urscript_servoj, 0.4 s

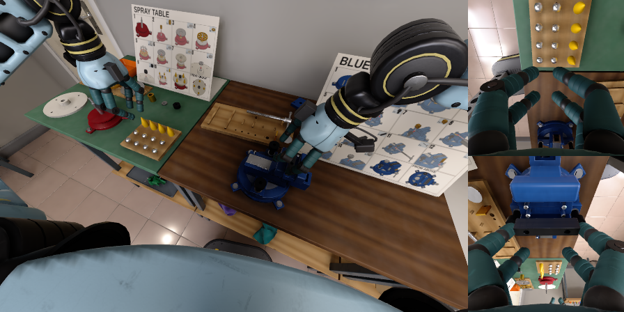R joints 129 50 -106 129 -61 67 86, 353 -68 163, 7 33 -94, -98 21 0, 71, tips 19 -43 131, 19 45 131, -19 30 130, -19 -31 130. L joints 98 77 -72 111 -78 113 24, 399 352 180, 0 -1 -100, 98 -22 0, 16, tips 18 16 131, 19 -16 131, -19 -16 131, -19 16 131. Torso joints 618. Base. Camera 123 14 456, 55 11 -83, 19 -98 0
servoj([2.2474, 0.8747, -1.8435, 2.2470, -1.0608, 1.1667, 1.5092]) # right
rq_move(92) # right
set_thumb([0.019, -0.043, 0.131]) # right
set_index([0.019, 0.045, 0.131]) # right
set_middle([-0.019, 0.030, 0.130]) # right
set_ring([-0.019, -0.031, 0.130]) # right
servoj([1.7022, 1.3373, -1.2520, 1.9339, -1.3688, 1.9683, 0.4250]) # left
rq_move(218) # left
set_thumb([0.018, 0.016, 0.131]) # left
set_index([0.019, -0.016, 0.131]) # left
set_middle([-0.019, -0.016, 0.131]) # left
set_ring([-0.019, 0.016, 0.131]) # left
set_torso([0.618])
set_base([0.000, 0.000, 0.0000])

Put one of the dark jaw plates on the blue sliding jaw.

servoj([2.2472, 0.8831, -1.8451, 2.2511, -1.0625, 1.1690, 1.5056]) # right
rq_move(126) # right
set_thumb([0.019, -0.036, 0.131]) # right
set_index([0.020, 0.033, 0.131]) # right
set_middle([-0.019, 0.032, 0.131]) # right
set_ring([-0.019, -0.032, 0.131]) # right
set_index([0.019, -0.017, 0.131]) # left
set_middle([-0.019, -0.015, 0.131]) # left
set_base([0.000, 0.000, -0.0001])
